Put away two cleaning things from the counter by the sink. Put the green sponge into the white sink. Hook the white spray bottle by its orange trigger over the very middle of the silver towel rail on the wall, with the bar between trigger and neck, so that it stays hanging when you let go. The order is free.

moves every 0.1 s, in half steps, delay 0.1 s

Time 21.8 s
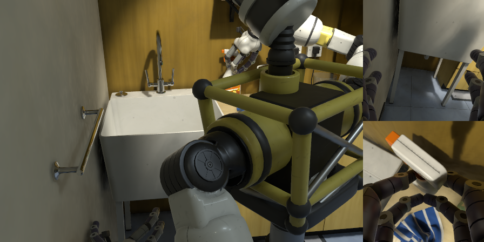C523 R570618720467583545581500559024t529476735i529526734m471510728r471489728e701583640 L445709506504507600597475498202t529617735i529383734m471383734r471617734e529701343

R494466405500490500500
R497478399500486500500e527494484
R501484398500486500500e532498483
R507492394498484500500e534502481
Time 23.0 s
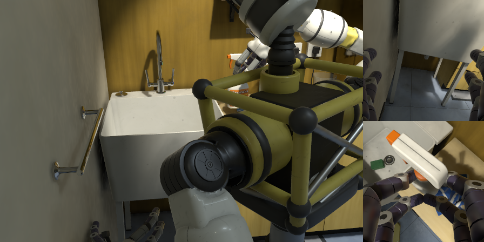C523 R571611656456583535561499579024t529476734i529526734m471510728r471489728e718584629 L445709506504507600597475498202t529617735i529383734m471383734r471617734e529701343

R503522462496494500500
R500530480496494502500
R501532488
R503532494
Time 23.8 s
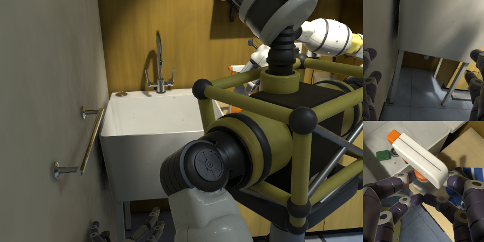C523 R572622646454583532556500583024t529476734i529526734m471510728r471489728e723588627 L445709506504507600597475498202t529617735i529383734m471383734r471617734e529701343

R500500500t500520492i500470487
Rt500491499i500506499m500511504r500489504
Rt500489500i500507500
Rt500491499m500511504r500489504
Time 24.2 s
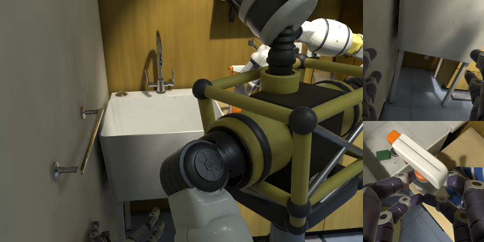C523 R572622646454583532556500583025t529475734i529526734m471510729r471488729e723588626 L445709506504507600597475498202t529617735i529383734m471383734r471617734e529701343

R498504500t500487500i500509501m500511503r500489503
Rt500485501i500510501m500510502r500490502e500492498
Rt500484502i500510501m500510502r500490502
Rt500483501i500510501m500509502r500490502
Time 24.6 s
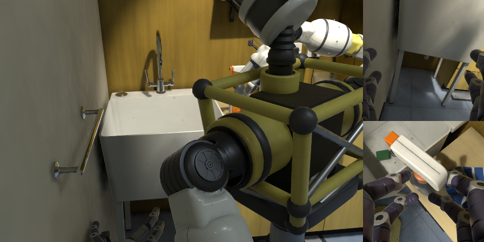C523 R572623646454583531556500583052t529458734i529536734m471525733r471474733e723588626 L445709506504507600597475498202t529617735i529383734m471383734r471617734e529701343

R502500500t500485500i500510501m500509501r500491501
Rt500487499i500509500m500509501r500491501
Ri500509500m500508500r500491500
Ri500509500m500509501r500491501
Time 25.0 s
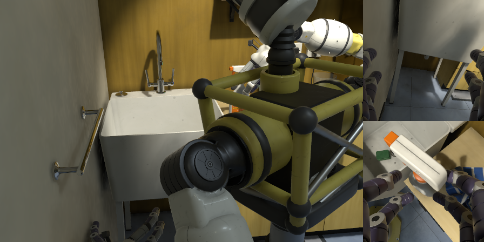C523 R572623646454583532556500583084t529439735i529548735m471536735r471462735e723588626 L445709506504507600597475498202t529617735i529383734m471383734r471617734e529701343

Ri500509500m500509500r500491500
Ri500509499m500509500r500491500
Rt500506500i500498499m500510499r500492499
R502504502500494502500t500502500m500505499r500497499
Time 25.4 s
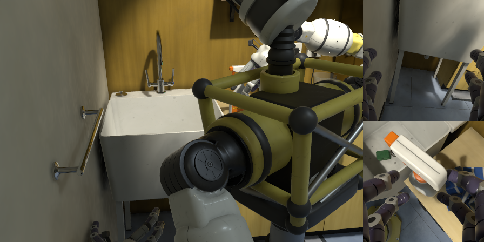C523 R572623646454583532556500583098t529435734i529559735m471547735r471452735e723588626 L445709506504507600597475498202t529617735i529383734m471383734r471617734e529701343

R504510504501486506500t500507500i500486499m500493498r500508498
R507514507501478510500t500505500i500497500m500502500r500498500
R509518507501474512500
R511520509501470514500t500501500i500502500m500504500r500496500
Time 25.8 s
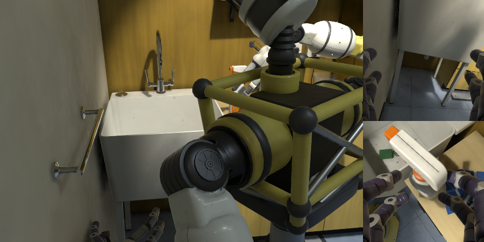C523 R572625646448581528548501588082t529442734i529550734m471547734r471452734e728591622 L445709506504507600597475498202t529617735i529383734m471383734r471617734e529701343

R511520509501468514500t500503500i500502500m500503500r500498500
R511520509501468514500r500499500
R511520511503470516500
R511522509503470516500
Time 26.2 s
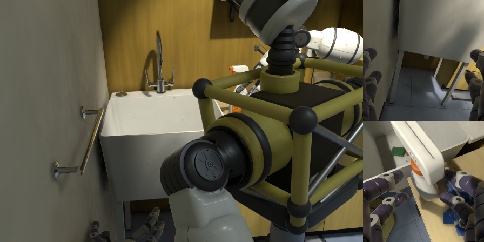C523 R573629648437576515526503596082t529445734i529553734m471553734r471447734e738596613 L445709506504507600597475498202t529617735i529383734m471383734r471617734e529701343

R511520511501470516500
R509522511501470514500
R507522511501470514500
R501528510501470514500
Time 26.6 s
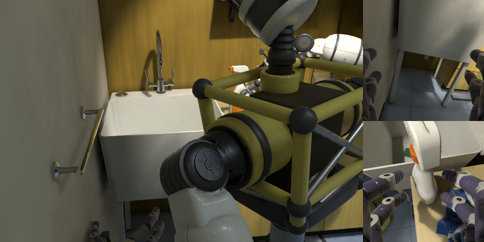C523 R575633649427568499502503600082t529446734i529553734m471554734r471447735e744599606 L445709506504507600597475498202t529617735i529383734m471383734r471617734e529701343

R493534511501472512500
R481542508501476510500
R471546505501480508500
R468542503501488506500
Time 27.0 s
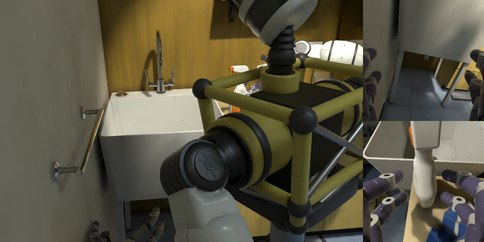C523 R573640650423561483480502598082t529446734i529553734m471554734r471447735e742599609 L445709506504507600597475498202t529617735i529383734m471383734r471617734e529701343

R472534502502496502500
R484518501502500500500
hold
hold
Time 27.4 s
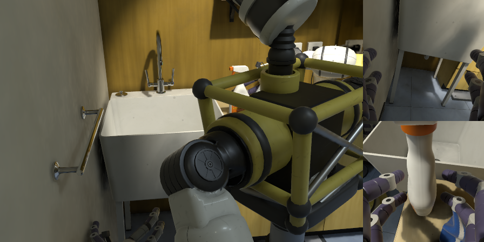C523 R567647650422559478473500596082t529446734i529553734m471554734r471447735e737599614 L445709506504507600597475498202t529617735i529383734m471383734r471617734e529701343

hold
Rt500506500i500495500m500494500r500506500
Rt500512500i500488500m500488500r500512500
Rt500512500m500488500r500512500
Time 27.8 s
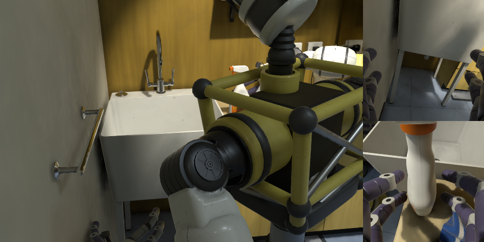C523 R567647650422559479474500596080t529447735i529553734m471553734r471447735e737599614 L445709506504507600597475498202t529617735i529383734m471383734r471617734e529701343

Rt500512500i500488500m500488500r500512500
Rt500512500i500489500m500488500r500512500
Rt500499500i500489500m500488500r500499500
Rt500501499i500499500m500499499r500502499
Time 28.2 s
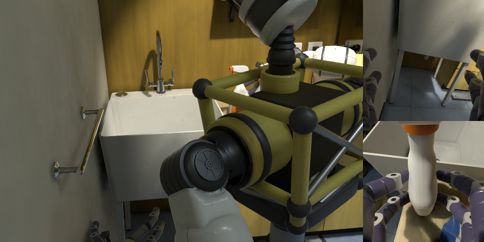C523 R567647650422559479474500597051t529462735i529538734m471539735r471460735e737599613 L445709506504507600597475498202t529617735i529383734m471383734r471617734e529701343

Rt500509497i500491497m500489496r500513496
Rt500520495i500482494m500480493r500527492
Rt500524493i500473490m500471490r500534489
Ri500472490m500470490r500532489
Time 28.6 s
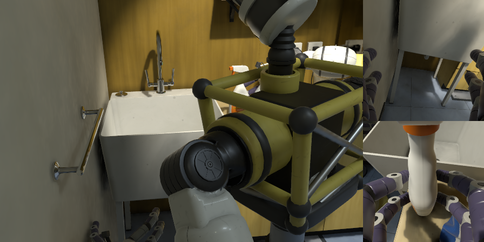C523 R567647650422559479474500596048t529463734i529536734m471537734r471461735e737599614 L445709506504507600597475498202t529617735i529383734m471383734r471617734e529701343

Rt500521493
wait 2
R500478498
R500452496
R499418492
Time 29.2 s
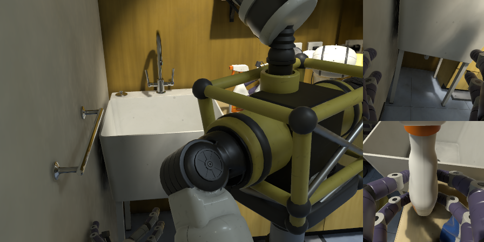C523 R567644650422559479474500597047t529464734i529536734m471537734r471462734e737599613 L445709506504507600597475498202t529617735i529383734m471383734r471617734e529701343

R497396486
R484394475500500502500
R466406459
R441440443500500502500
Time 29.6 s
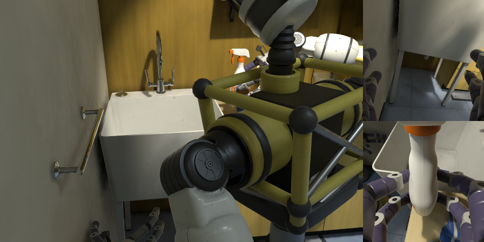C523 R565624646422559480475500597047t529464734i529536734m471537734r471462734e737597614 L445709506504507600597475498202t529617735i529383734m471383734r471617734e529701343

R425468435
R418486428500500504500e461482535
R416494426497502506500e461480533
R418496428e457480536
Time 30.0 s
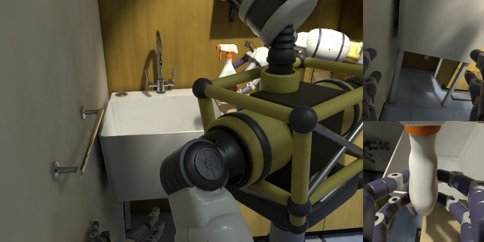C523 R549618632422559481476500597047t529464734i529536734m471537734r471462734e728594622 L445709506504507600597475498202t529617735i529383734m471383734r471617734e529701343

R418500426499502506500e444480539
R418496428e440476541
R418498426500502504500e432476544
R416498428500502504500e426470544
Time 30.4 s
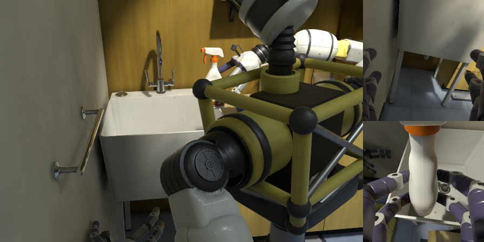C523 R530619617420558482478500598047t529464734i529536734m471537734r471462734e716588632 L445709506504507600597475498202t529617735i529383734m471383734r471617734e529701343

R416498426499502506500e414468543
R420496429e412464538
R420496427500500504500e404464538
R416498426500502504500e393466535
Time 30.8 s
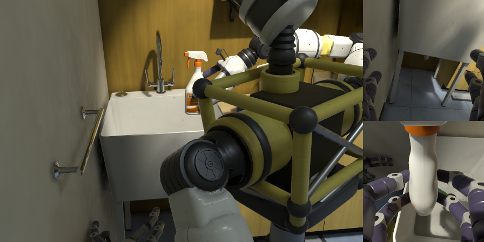C523 R512619602419557484480500598047t529464734i529536734m471537734r471462734e697581641 L445709506504507600597475498202t529617735i529383734m471383734r471617734e529701343

R416500424500502504500e389468532
R421500423499502506500e387472526
R423500421e384480522
R425502419500502504500e376488517
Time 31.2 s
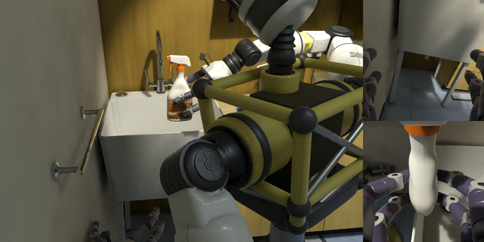C523 R494620586418555485482500598047t529464734i529536734m471537734r471462734e672573649 L445709506504507600597475498202t529617735i529383734m471383734r471617734e529701343

R427504417500502504500e374496513
R432504412e373502507
R438504410500502504500e373506501
R440508406499502506500e370510492
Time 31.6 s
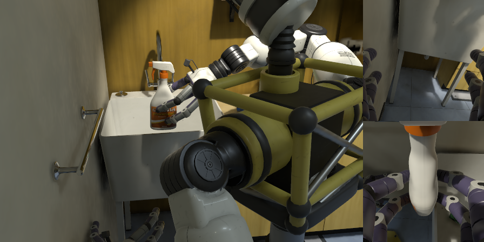C523 R478621568417555487484500599047t529464734i529536734m471537734r471462734e644571652 L445709506504507600597475498202t529617735i529383734m471383734r471617734e529701343

R444510405499502506500e373514487
R451512401e373516481
R457512402500502504500e374518473
R463514400e377520465
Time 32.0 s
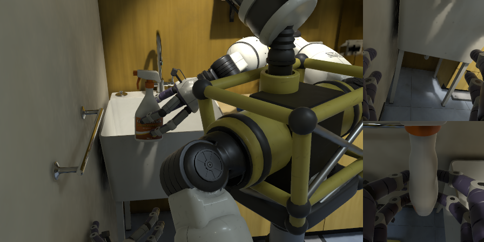C523 R466624547416553489486500599047t529464734i529536734m471537734r471462734e615572649 L445709506504507600597475498202t529617735i529383734m471383734r471617734e529701343

R469516397500502504500e381520461
R477520394e382518451
R481520392500500504500e385520444
R483520392500502504500e383518433
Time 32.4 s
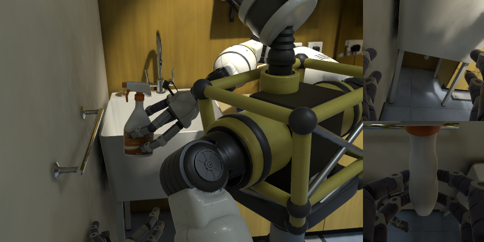C523 R459629525415552490489500599047t529464734i529536734m471537734r471462734e588576639 L445709506504507600597475498202t529617735i529383734m471383734r471617734e529701343

R481522392e388518428
R477520396500500502500e396514423
R472516407500500504500e410512426
R464514429e431512436
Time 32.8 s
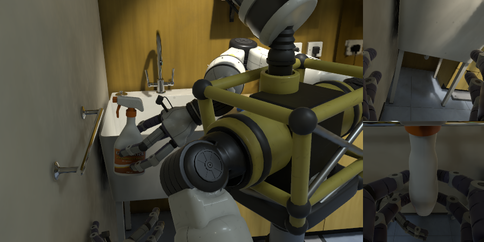C523 R454633503414550492491499600047t529464734i529536734m471537734r471462734e562579624 L445709506504507600597475498202t529617735i529383734m471383734r471617734e529701343

R458510450498500502500e452514454
R454504470e470512471
R454502480r500530490e480506478
R455500490
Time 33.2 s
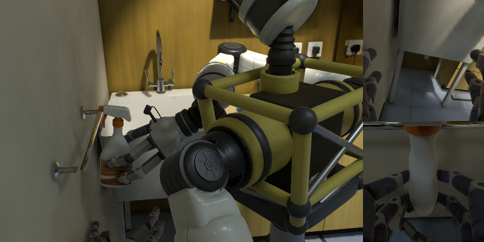C523 R445636492413549493492500600047t529464734i529536734m471537734r471462734e550582612 L445709506504507600597475498202t529617735i529383734m471383734r471617734e529701343

R460500494
R478498500
hold
hold
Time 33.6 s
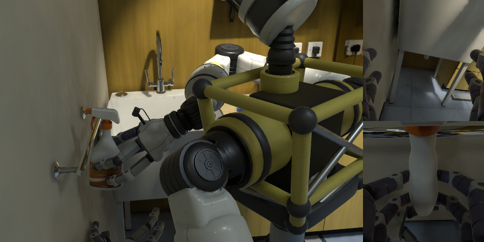C523 R437637491414550492491500600047t529464734i529536734m471537734r471462734e547582609 L445709506504507600597475498202t529617735i529383734m471383734r471617734e529701343

hold
R500498502
hold
hold
R500496502
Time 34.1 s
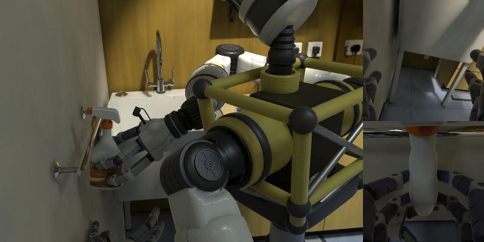C523 R438636491413549492491500600047t529464734i529536734m471537734r471462734e547583609 L445709506504507600597475498202t529617735i529383734m471383734r471617734e529701343

hold
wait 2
R498498500
R494498499
R492498499
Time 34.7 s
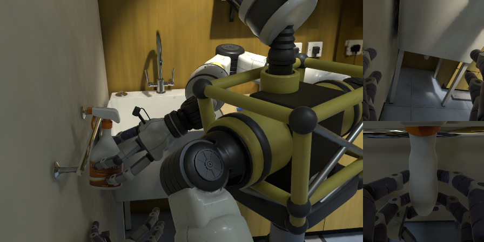C523 R437636491413549492491500600047t529464734i529536734m471537734r471462734e547583609 L445709506504507600597475498202t529617735i529383734m471383734r471617734e529701343

R490496499
R490496499
R490496499
R490496499
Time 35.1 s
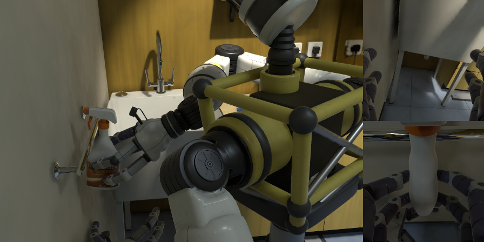C523 R435637491413549492491500600047t529464734i529536734m471537734r471462734e546583609 L445709506504507600597475498202t529617735i529383734m471383734r471617734e529701343

R490496497
R490496497
R492496497
R502496500
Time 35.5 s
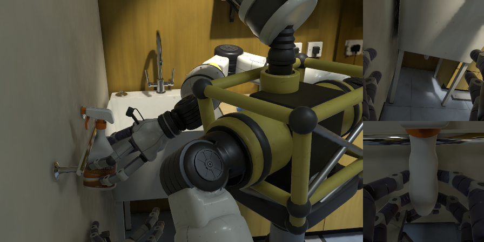C523 R432636491413549492491500600047t529464734i529536734m471537734r471462734e546583608 L445709506504507600597475498202t529617735i529383734m471383734r471617734e529701343

hold
hold
R500498500
R502498500
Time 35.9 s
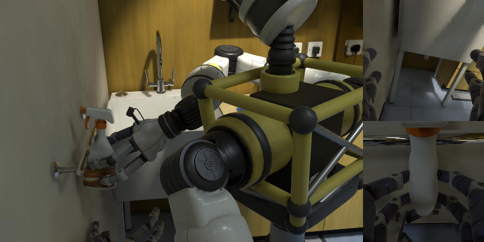C523 R433636491413549492491500600047t529464734i529536734m471538734r471462734e546584608 L445709506504507600597475498202t529617735i529383734m471383734r471617734e529701343

hold
R502498500
R502504500
R502512500
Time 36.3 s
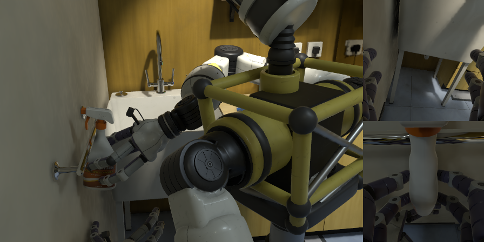C523 R433637491413549492491500600047t529464734i529536734m471538734r471462734e546584608 L445709506504507600597475498202t529617735i529383734m471383734r471617734e529701343

R500520500
R498524500
R498526500
R500522500
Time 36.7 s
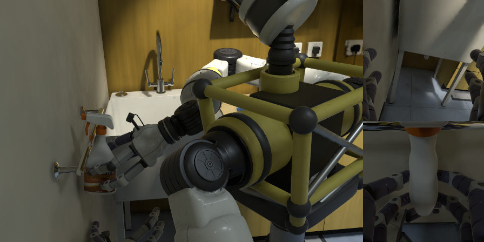C523 R432642491413549492491500600047t529464734i529536734m471538734r471462734e545587608 L445709506504507600597475498202t529617735i529383734m471383734r471617734e529701343

R500512500
hold
hold
R502496500
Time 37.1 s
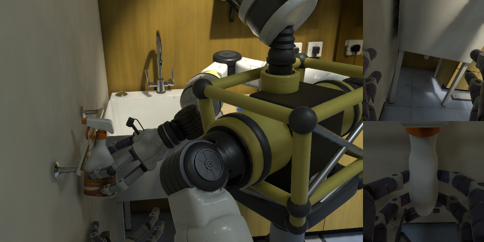C523 R432645491413549492491500600047t529464734i529536734m471538734r471462734e545589608 L445709506504507600597475498202t529617735i529383734m471383734r471617734e529701343

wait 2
R502500500i500471489m500469489
R500504500
R500506500
R500508500
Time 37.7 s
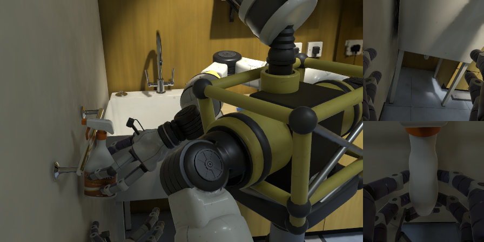C523 R432646491413549492491500600047t529464734i529536734m471537734r471462734e545590608 L445709506504507600597475498202t529617735i529383734m471383734r471617734e529701343

R500508500
R500508500
R500512500
R502496500
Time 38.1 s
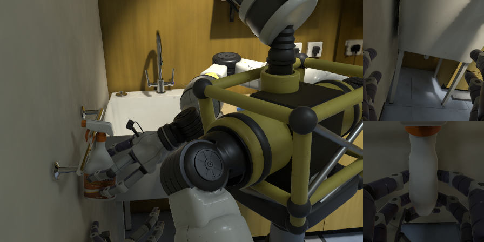C523 R432647491413549492491500600047t529464734i529536734m471537734r471462734e544591607 L445709506504507600597475498202t529617735i529383734m471383734r471617734e529701343

hold
hold
hold
hold
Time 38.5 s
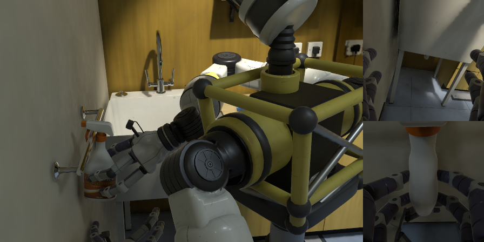C523 R432647491413549492491500600047t529464734i529536734m471537734r471462734e545591607 L445709506504507600597475498202t529617735i529383734m471383734r471617734e529701343

hold
R502500500t500510497i500485496m500484496r500515496
Rt500501500i500499500m500499500r500501500
Rt500498500i500502500m500502500r500498500
Rt500496500i500504500m500504500r500496500
Rt500490500i500510500m500510500r500490500
R500500502t500484500i500516500m500515500r500485500
Rt500489500i500512500m500511500r500490500
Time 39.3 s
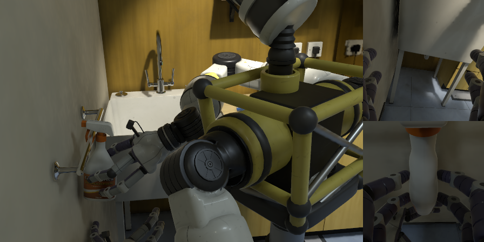C523 R432647490413549492491500600058t529458735i529542734m471542735r471457735e545591607 L445709506504507600597475498202t529617735i529383734m471383734r471617734e529701343

Ri500506500m500505500
hold
hold
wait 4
R500500498
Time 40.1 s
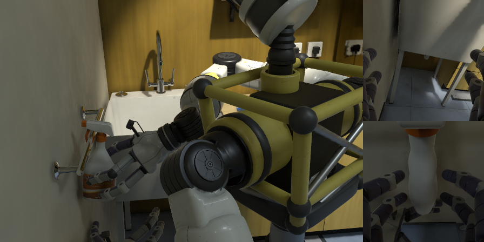C523 R432647491413549492491500600080t529447735i529553734m471553735r471447735e545591608 L445709506504507600597475498202t529617735i529383734m471383734r471617734e529701343

hold
hold
hold
R520504502t500493500i500507500m500507500r500492500
R544510504
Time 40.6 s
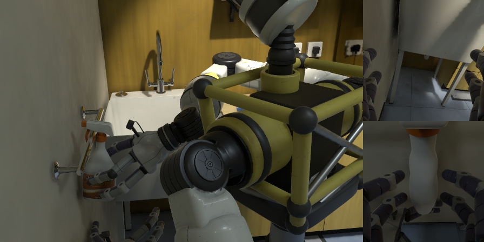C523 R432647490413549492491500600080t529447735i529553734m471553735r471447735e544591607 L445709506504507600597475498202t529617735i529383734m471383734r471617734e529701343

R569516510t500494500r500494500
R583520515i500503500m500503500
R595524520e527506531
R594526526
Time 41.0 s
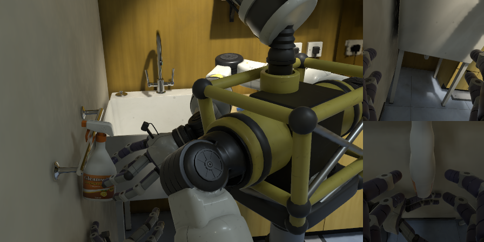C523 R445650493413549491490500600094t529440735i529559734m471559735r471440735e549594613 L445709506504507600597475498202t529617735i529383734m471383734r471617734e529701343

R588526532
R579524535
R564522528
R544516520
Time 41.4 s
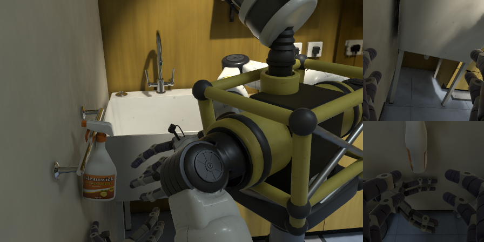C523 R465655499413548491490501600095t529440735i529560734m471560735r471440735e557597622 L445709506504507600597475498202t529617735i529383734m471383734r471617734e528701342

R523508510
hold
hold
hold
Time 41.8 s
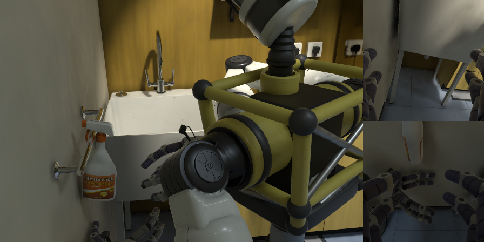C523 R471657502413548491490500600095t529440735i529560734m471560735r471440735e561599624 L445709506504507600597475498202t529617735i529383734m471383734r471617734e529702342

hold
hold
hold
hold
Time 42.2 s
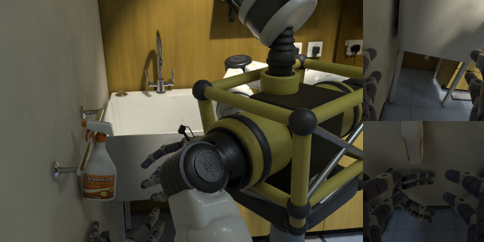C523 R471657501413549492491500600095t529440735i529560734m471560735r471440735e560598624 L445709506504507600597475498202t529617735i529383734m471383734r471617734e529702342

hold
hold
hold
hold
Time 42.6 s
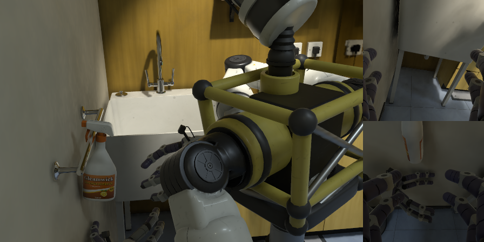C523 R471657501413549492491500600095t529440735i529560734m471560735r471440735e560598624 L445709506504507600597475498202t529617735i529383734m471383734r471617734e529702342

hold
hold
hold
hold
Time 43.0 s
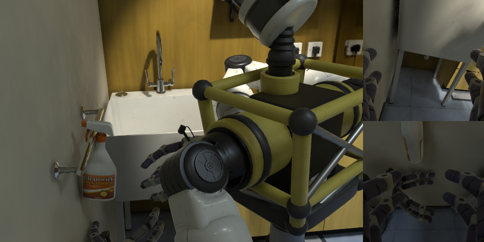C523 R471657501413549492491500600095t529440735i529560734m471560735r471440735e560598624 L445709506504507600597475498202t529617735i529383734m471383734r471617734e529702342

done
